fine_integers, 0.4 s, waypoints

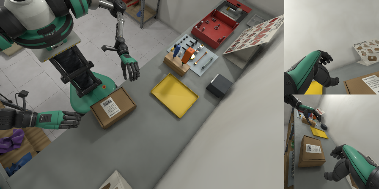R 521 -167 1028, 15 27 -95, 57 76 31, 61, tips 15 9 124, 21 84 125, 4 85 125, -13 85 122, -28 88 110. L 523 182 1027, 67 -44 -60, -69 -6 -72, 61, tips 15 -9 124, 21 -85 125, 4 -85 125, -12 -85 121, -27 -87 110. Base. Camera 821 -26 1673, -25 29 -92, 66 75 6
52094,-16719,102765,9599,28883,4812,6084,1474,872,12434,2082,8439,12547,396,8473,12522,-1261,8521,12191,-2772,8766,10954,52325,18237,102716,-17077,19756,-12606,6068,1485,-899,12401,2072,-8483,12538,445,-8451,12479,-1241,-8543,12128,-2727,-8695,10965,0,0,0

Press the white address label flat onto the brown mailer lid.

done
